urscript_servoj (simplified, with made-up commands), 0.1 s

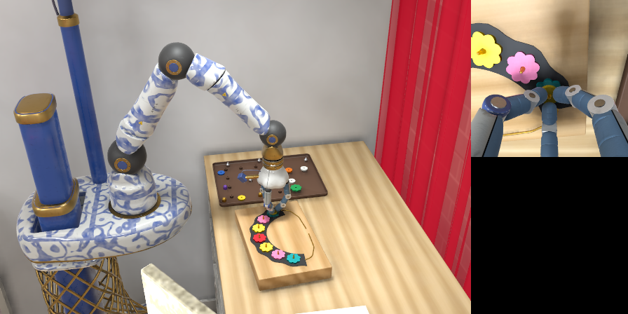R joints 12 25 0 112 1 43 -71, 475 -87 910, 0 0 -100, 52 85 1, 9, tips 0 -12 147, 11 7 147, -11 6 147. Torso joints 521. Base. Camera 245 -1366 1871, 8 85 -52, 99 -12 -4
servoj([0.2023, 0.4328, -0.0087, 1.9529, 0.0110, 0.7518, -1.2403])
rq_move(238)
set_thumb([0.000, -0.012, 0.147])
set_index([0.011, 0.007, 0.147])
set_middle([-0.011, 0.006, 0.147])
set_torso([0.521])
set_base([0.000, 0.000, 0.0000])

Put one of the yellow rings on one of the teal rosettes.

servoj([0.2017, 0.4334, -0.0086, 1.9535, 0.0108, 0.7495, -1.2392])
rq_move(255)
set_thumb([0.000, -0.006, 0.144])
set_index([0.002, 0.001, 0.141])
set_middle([-0.002, 0.001, 0.142])
